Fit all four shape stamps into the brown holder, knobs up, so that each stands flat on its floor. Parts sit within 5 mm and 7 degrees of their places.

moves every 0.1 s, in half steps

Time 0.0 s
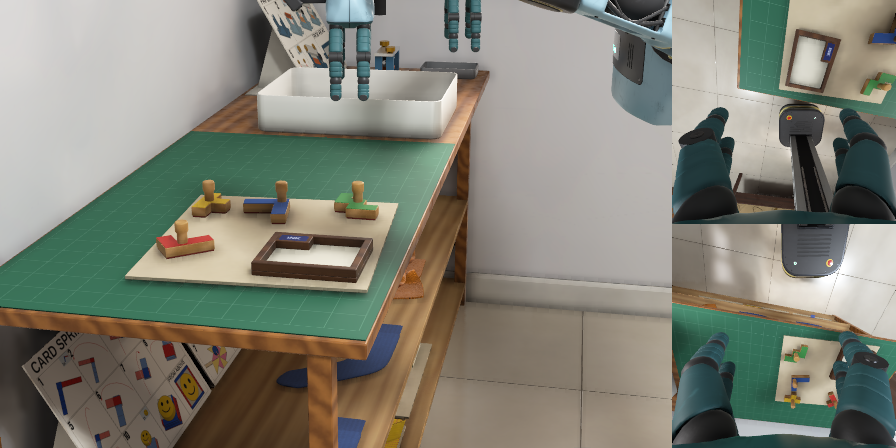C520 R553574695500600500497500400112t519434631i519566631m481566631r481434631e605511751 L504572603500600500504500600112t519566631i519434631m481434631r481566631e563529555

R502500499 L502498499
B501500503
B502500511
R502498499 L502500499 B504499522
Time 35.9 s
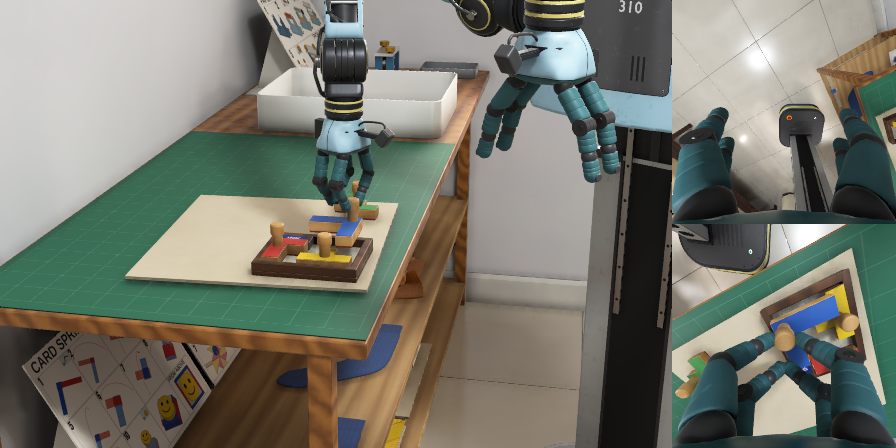C520 R501628635498600499440498420015t519485630i519517630m481506630r481496631e509516687 L554572509500600500428500569112t519566631i519434631m481434631r481566631e629529521

R504512502
hold
hold
hold
R501500502498500501500
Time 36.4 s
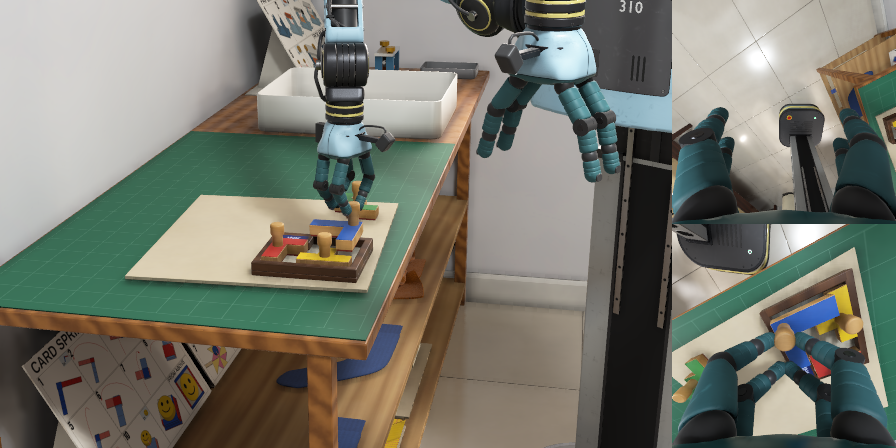C520 R501629635498600499440498420015t519485630i519517630m481506630r481496631e509517687 L555572509500600500428500569112t519566631i519434631m481434631r481566631e630529521

R500502503498498501500
R500504503
R500508503e497500490
R501510502e495502486
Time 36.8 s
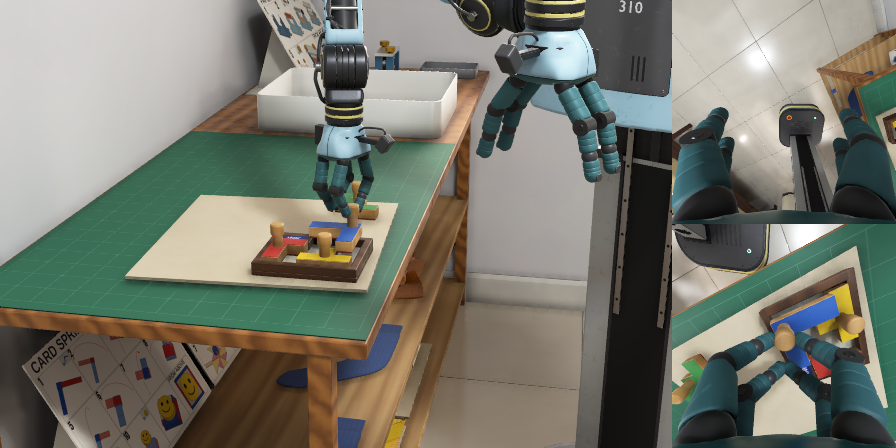C520 R501630635498600498441497420015t519485630i519517630m481506630r481496631e508517687 L555572509500600500428500569112t519566631i519434631m481434631r481566631e629529521

R501512502e492504486
R501512502e491508492
R501514502e491510492
R503514500e491510492
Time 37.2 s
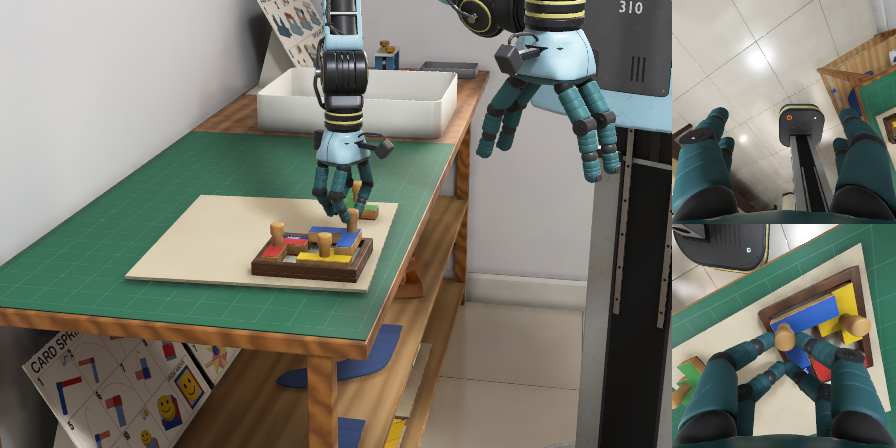C520 R501632635498600498441497420015t519485630i519517630m481506630r481496631e507517685 L555572509500600500428500569112t519566631i519434631m481434631r481566631e629529521

R503512500e491510492
R500512500500500503500e490510493
R498514501e490512493
R498514501e491510492
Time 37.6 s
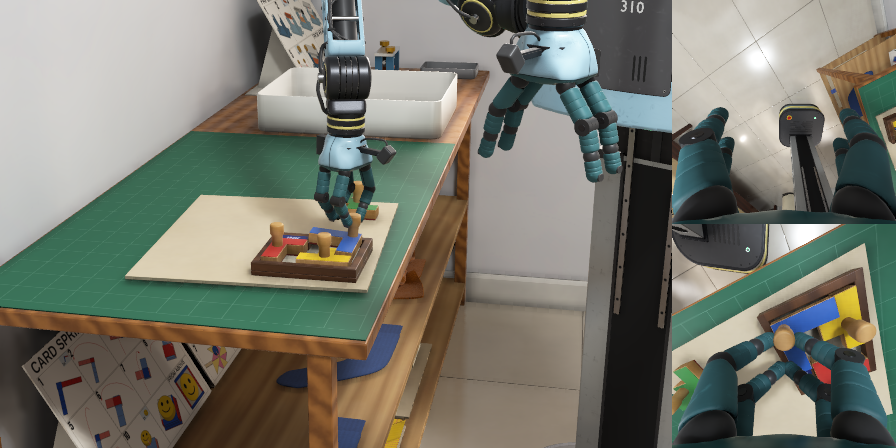C520 R501634635497600498441497420015t519485630i519516630m481506630r481496631e506519684 L555572509500600500428500569112t519566631i519434631m481434631r481566631e629529521

R498496501500500500500
R497492502
hold
hold
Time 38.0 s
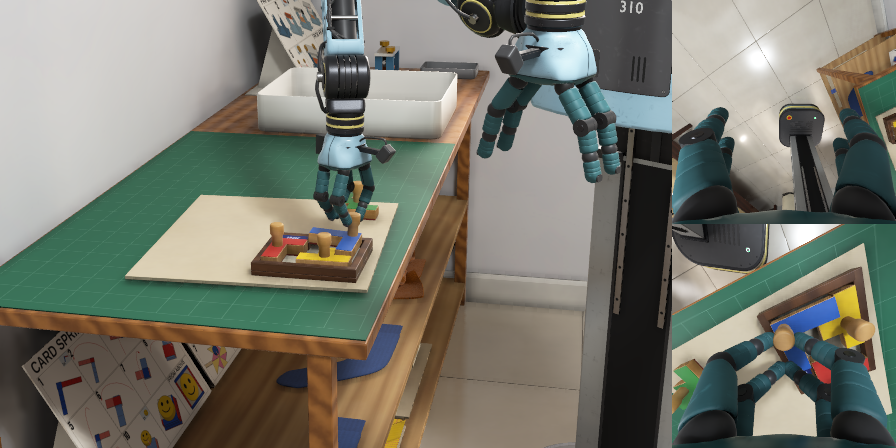C520 R501633635497600498441497419015t519485630i519516630m481506630r481496631e506519684 L555572509500600500428500569112t519566631i519434631m481434631r481566631e629529521

hold
hold
R498494501
R498490501
R498488501
